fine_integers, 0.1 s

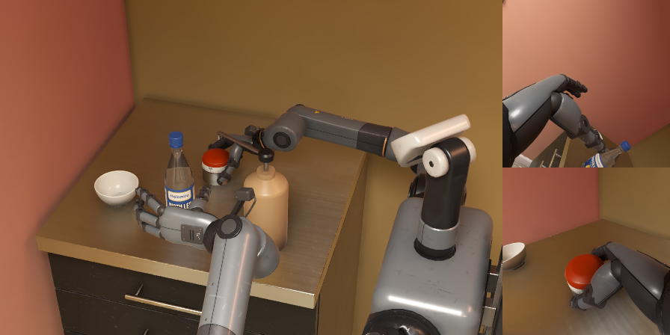R 623 -469 26, 49 47 -73, 68 -73 -1, 68, tips 19 3 124, 27 86 125, 6 89 124, -13 42 57. L 518 2 322, 51 -84 -16, -86 -51 -5, 96, tips 17 13 122, 29 -106 124, 6 -107 125, -18 -107 121. Camera 9 1077 1244, 26 -77 -59, -95 -31 -1
62251,-46921,2638,-25067,-9828,-9821,6795,1881,295,12365,2710,8559,12458,560,8922,12449,-1349,4218,5690,51805,248,32208,17350,-10352,15103,9600,1684,1262,12196,2905,-10594,12350,560,-10686,12460,-1799,-10704,12098

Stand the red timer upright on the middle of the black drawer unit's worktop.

62116,-46859,2596,-25080,-9805,-9800,7483,1781,-105,12365,2810,9259,12458,560,9522,12449,-1349,4218,5890,51699,308,32307,17332,-10358,15117,9600,1684,1262,12196,2905,-10594,12350,560,-10686,12460,-1800,-10704,12098
